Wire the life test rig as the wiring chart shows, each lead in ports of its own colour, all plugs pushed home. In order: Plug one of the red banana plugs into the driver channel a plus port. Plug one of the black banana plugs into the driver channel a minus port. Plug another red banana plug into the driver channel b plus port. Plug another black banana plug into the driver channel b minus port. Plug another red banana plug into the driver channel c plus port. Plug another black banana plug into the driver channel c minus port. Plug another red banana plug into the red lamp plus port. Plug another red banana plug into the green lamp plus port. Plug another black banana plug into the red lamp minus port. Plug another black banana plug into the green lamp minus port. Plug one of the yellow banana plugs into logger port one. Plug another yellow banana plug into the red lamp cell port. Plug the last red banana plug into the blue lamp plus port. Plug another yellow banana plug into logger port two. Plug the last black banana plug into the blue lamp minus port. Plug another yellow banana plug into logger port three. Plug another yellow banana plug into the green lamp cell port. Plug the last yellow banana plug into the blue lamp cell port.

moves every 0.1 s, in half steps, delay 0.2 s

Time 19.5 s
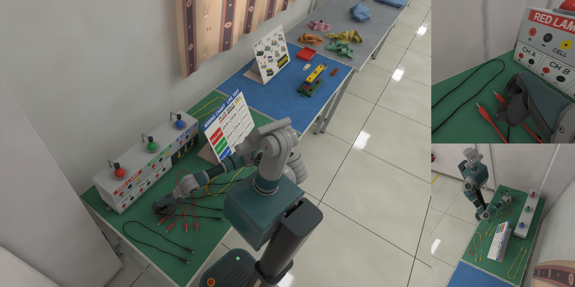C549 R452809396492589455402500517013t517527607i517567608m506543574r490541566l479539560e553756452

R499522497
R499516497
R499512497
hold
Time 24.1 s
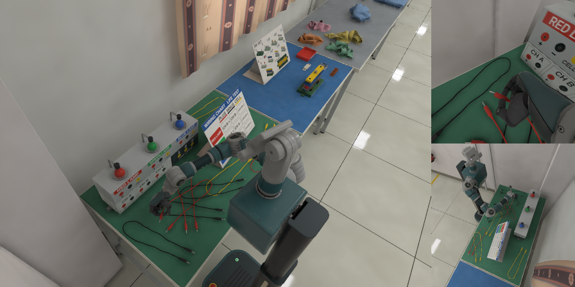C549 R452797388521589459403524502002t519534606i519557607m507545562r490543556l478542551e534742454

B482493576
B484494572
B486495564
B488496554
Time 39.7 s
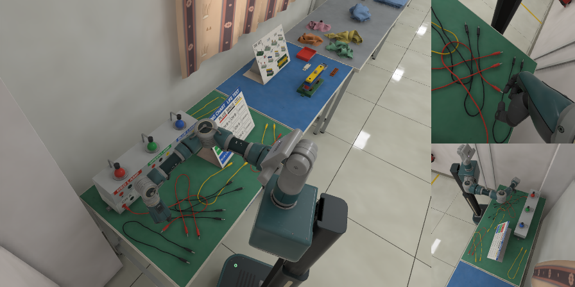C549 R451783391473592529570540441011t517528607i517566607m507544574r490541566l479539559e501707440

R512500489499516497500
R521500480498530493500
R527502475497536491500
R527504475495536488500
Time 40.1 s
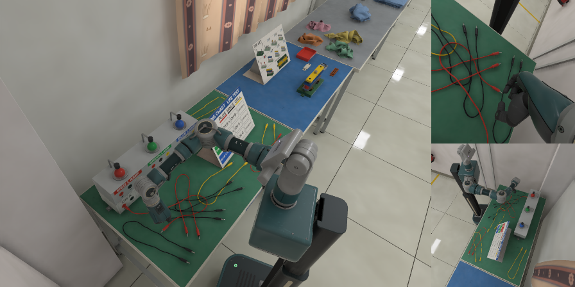C549 R453783389478592531564538434011t517528607i517566607m507544574r490541566l479539559e502707440

R525506475495538488500
R525506475495538488500
R524506472495536488500
R524506472494536487500
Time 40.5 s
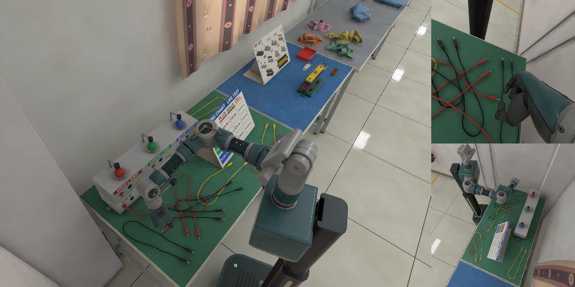C549 R458784385492594532550532419011t517528607i517566607m507544574r490541566l479539559e503710441

R524506472494536485500
R521508473492534485500
R522510471492534485500
R522512471492534485500
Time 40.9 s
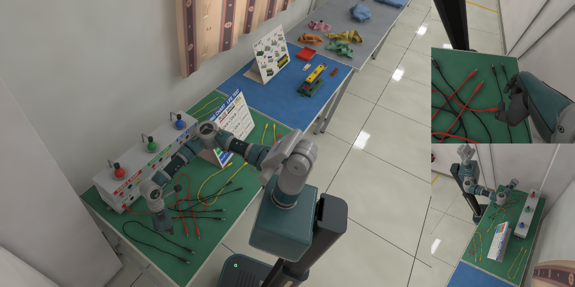C549 R464786378511596527527523407011t517528607i517566607m507544574r490541566l479539559e504713442

R522512471490534484500
R520514471490534486500
R520516471490534484500
R521518469488534484500
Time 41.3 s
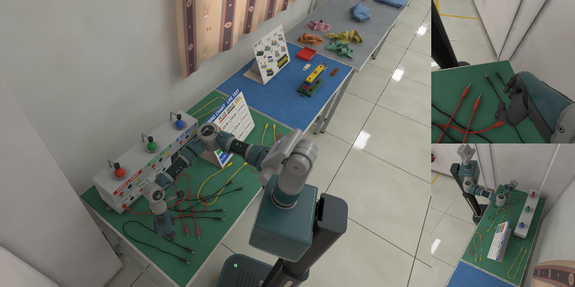C549 R468788373525595518508516402011t517528607i517566607m507544574r490541566l479539559e506717444

R521520469488534486500
R521522469487534487500
R519528468487534487500
R519532468485534489500
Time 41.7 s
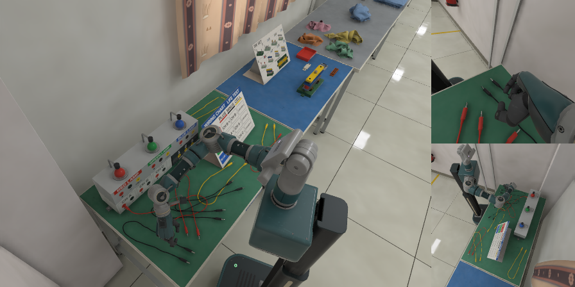C549 R472792367537593503485509401011t517528607i517566607m507544574r490541566l479539559e509723446

R516534471488530492500
R514532475490526497500
R511528480494518498500
R509522486496514499500
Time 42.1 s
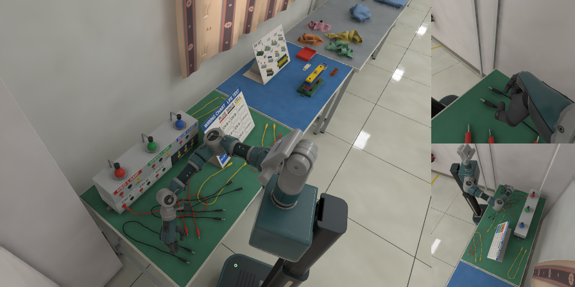C549 R476799360542589485464502407011t517528607i517566607m507544574r490541566l479539559e514729447

hold
hold
R501500496499500502500
hold
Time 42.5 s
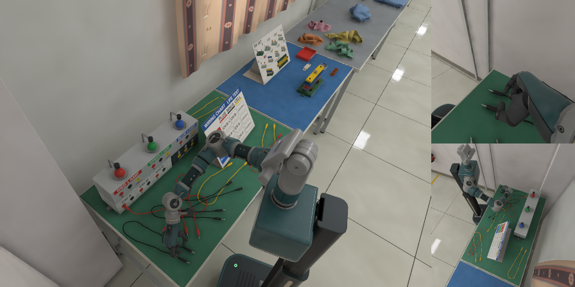C549 R477803358542589480456500410011t517528607i517566607m507544574r490541566l479539559e515732448

hold
R501504490
R502512480502498501500
R504518470502496501500
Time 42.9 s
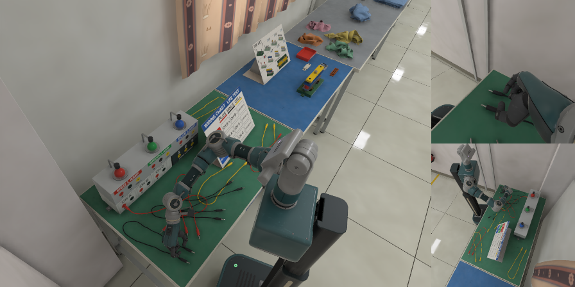C549 R477803358541589479456499410011t517528607i517566607m507544574r490541566l479539559e515732448

R502522469502496501500
R501528471
R501530477500498500500
R502528486
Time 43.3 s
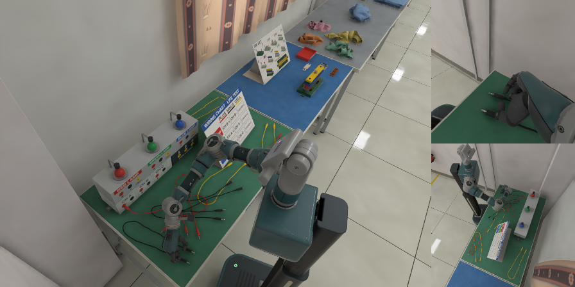C549 R477808352541589481458500409011t517528607i517566607m507544574r490541566l479539559e512735442

R502524494
R501518496
R501514498
R501508498
